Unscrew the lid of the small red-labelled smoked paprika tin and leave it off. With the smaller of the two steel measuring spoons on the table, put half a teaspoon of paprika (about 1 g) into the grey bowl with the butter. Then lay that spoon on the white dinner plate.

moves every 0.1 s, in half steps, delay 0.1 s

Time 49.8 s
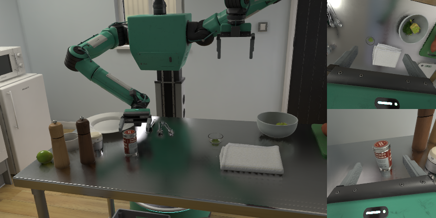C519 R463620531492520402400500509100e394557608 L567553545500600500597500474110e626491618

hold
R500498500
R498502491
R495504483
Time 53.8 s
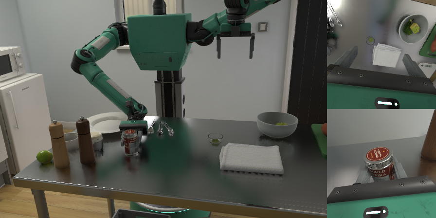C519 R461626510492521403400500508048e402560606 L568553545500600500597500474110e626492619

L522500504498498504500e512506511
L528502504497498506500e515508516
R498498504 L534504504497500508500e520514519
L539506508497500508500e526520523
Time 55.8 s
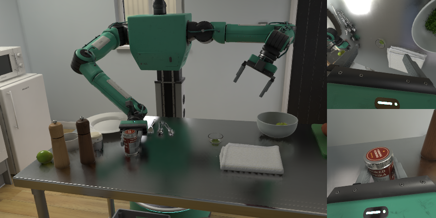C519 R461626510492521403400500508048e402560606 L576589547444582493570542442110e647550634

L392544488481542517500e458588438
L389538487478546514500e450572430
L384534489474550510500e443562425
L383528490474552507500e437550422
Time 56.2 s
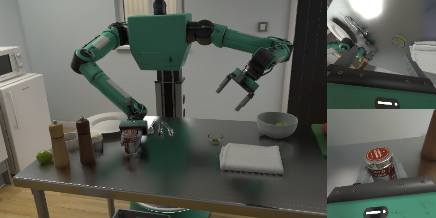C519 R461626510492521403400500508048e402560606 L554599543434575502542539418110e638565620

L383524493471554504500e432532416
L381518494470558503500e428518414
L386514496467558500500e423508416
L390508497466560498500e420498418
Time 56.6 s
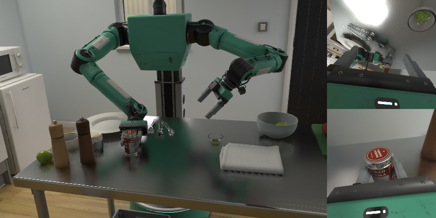C519 R461626510492521403400500508048e402560606 L532604541434574512508523403110e627570607

L398504498468560497500e418488421
L407502498468560494500e419474425
L417500497467560490500e418466431
L428496495465558488500e421456437
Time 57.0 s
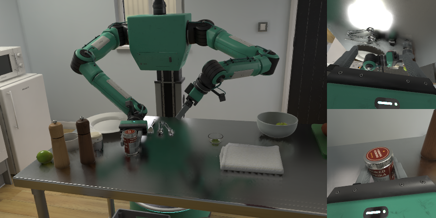C519 R461626510492521403400500508048e402560606 L508606540446581522460498408110e607565587

L437494493468556489500e425448444
L447492489469554487500e425446450
L455488486470552484500e424444455
L464486487471550483500e432442464
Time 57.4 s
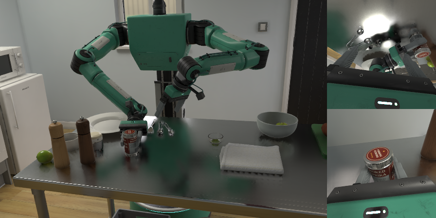C519 R461626510492521403400500508048e402560606 L496605537463591521426485434110e592554577

L472484484475546482500e435440470
L478482482478542482500e442444477
L483478481480538483500e446446482
L485478481481534485500e450454486
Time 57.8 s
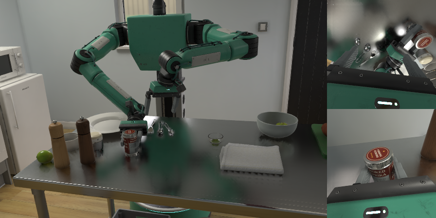C519 R461626510492521403400500508048e402560606 L490602533481597514407487465110e581541571

L490478482484528485500e457456491
L494480484485524487500e461462492
L495480486488522487500e462468494
L496482487489518488500e470472497
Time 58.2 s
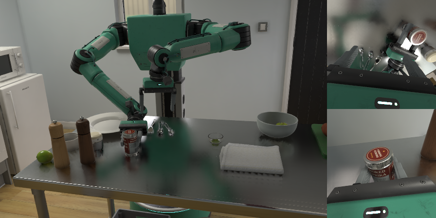C519 R461626510492521403400500508048e402560606 L489598529492600506402493483110e575534570

L498484491492512491500e476482497
L500488494495508494500e482490498
Le487496498
L499496501499502499500
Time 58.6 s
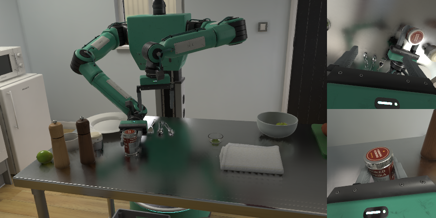C519 R461626510492521403400500508048e402560606 L488596527500600501400500494110e571529570

hold
hold
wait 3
L500496506
hold
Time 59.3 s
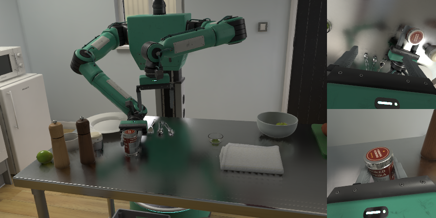C519 R461626510492521403400500508048e402560606 L488595527500600500400500495110e570529570

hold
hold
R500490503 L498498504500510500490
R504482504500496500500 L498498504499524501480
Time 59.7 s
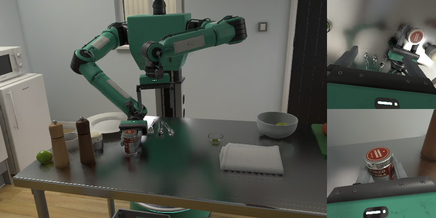C519 R461626510492521403400500508048e402560606 L488595527500600500400500495110e571529570

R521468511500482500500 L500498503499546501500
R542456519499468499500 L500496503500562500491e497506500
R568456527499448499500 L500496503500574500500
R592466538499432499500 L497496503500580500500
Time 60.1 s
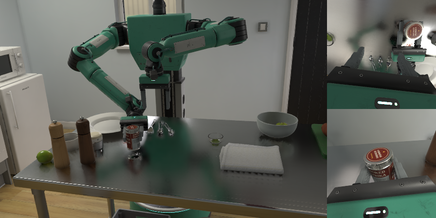C519 R466620512504521402400500496049e399556607 L488595527500600500403500524081e571529570

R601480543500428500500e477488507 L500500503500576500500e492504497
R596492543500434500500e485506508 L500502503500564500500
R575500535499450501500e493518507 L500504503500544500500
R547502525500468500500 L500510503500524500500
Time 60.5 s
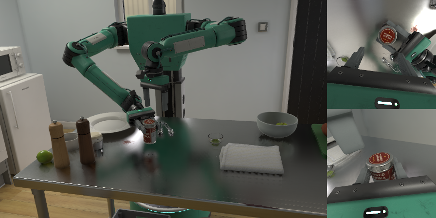C519 R485616520548520415413500451049e394552608 L488595527500600500429500570081e571530570

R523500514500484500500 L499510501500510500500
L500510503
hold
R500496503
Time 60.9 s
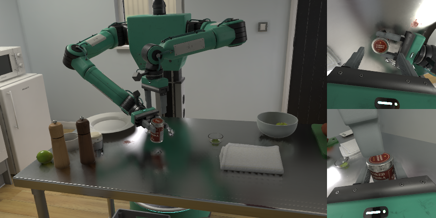C519 R491617523560521423421500439048e393555609 L488598527500600500437500578081e571531569

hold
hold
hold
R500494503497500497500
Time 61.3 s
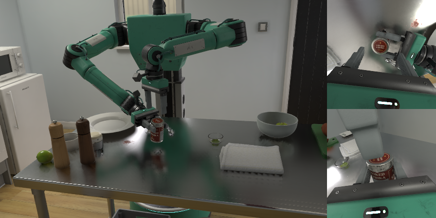C519 R491616523560521423421500439048e393554609 L488598527500600500437500578081e571531569

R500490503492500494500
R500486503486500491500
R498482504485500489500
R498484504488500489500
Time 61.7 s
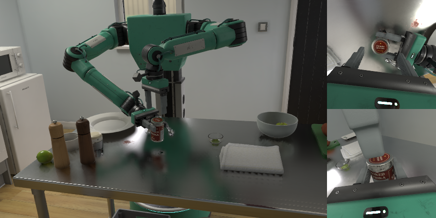C519 R492615523561515422421500439048e392558610 L488598527500600500437500578081e571531569

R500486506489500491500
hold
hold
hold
